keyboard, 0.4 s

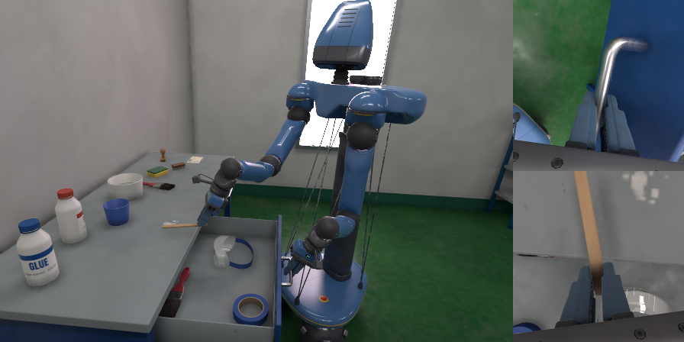R -178 540 912, -46 88 -7, -16 0 99, 14. L 141 697 842, -50 86 4, -86 -51 8, 12. Camera 747, 1 35 94, 100 -3 0

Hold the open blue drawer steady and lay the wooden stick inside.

R> d54 f5 s34 q17 x14 L> x12
